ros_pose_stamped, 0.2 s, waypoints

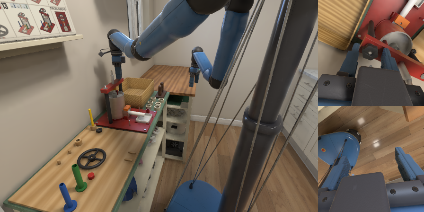R 323 -467 142, 0 0 -100, 0 -100 0, 94. L 662 -46 254, 0 0 -100, -61 79 0, 46. Base. Camera -63 658 557, 46 -75 -47, -85 -53 1
right_pose: {position: {x: 0.3230, y: -0.4666, z: 0.1417}, orientation: {x: -1.000, y: 0.000, z: 0.000, w: 0.000}}
right_gripper: {position: 0.0940}
left_pose: {position: {x: 0.6616, y: -0.0463, z: 0.2538}, orientation: {x: -0.322, y: 0.947, z: 0.000, w: 0.002}}
left_gripper: {position: 0.0459}
base: {forward: 0.0000, left: 0.0000, turn_left: 0.000}

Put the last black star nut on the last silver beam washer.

left_pose: {position: {x: 0.6565, y: -0.0447, z: 0.2700}, orientation: {x: -0.320, y: 0.948, z: 0.000, w: 0.002}}
base: {forward: -0.0004, left: 0.0002, turn_left: 0.000}
